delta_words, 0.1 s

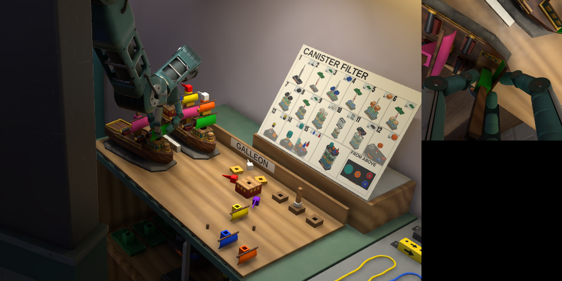R -95 773 1483, -4 100 -1, 77 2 -64, 33, tips 0 -30 153, 19 11 151, -19 11 151. Base. Camera 1705, 3 48 88, 100 -6 0

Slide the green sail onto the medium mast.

R right 0 open 21t500488500i513508501m487507501 B500500500
